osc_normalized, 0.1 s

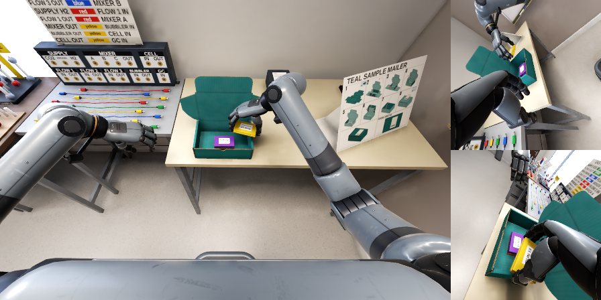R 558 -73 990, -1 0 -100, 32 95 -1, 80, tips 16 0 123, 28 95 124, 6 97 124, -17 97 121. L 469 284 999, 21 3 -98, -28 96 -3, 42, tips 17 -19 124, 26 -76 125, 6 -77 125, -15 -77 121. Base. Head 0 55. Camera 122 0 1483, 57 0 -82, 0 -100 0

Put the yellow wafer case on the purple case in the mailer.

[0.009, 0.099, -0.047, -0.004, 0.000, 0.109, -0.36, 0.000, 0.000, 0.000, 0.000, 0.000, 0.000, 0.000, 0.000, 0.000, 0.000, 0.000, 0.000, 0.038, -0.043, 0.000, 0.008, -0.017, -0.047, 0.13, 0.000, 0.000, 0.000, 0.000, 0.000, 0.000, 0.000, 0.000, 0.000, 0.001, 0.006, 0.000, 0.000, 0.000, 0.000, 0.000, 0.000]
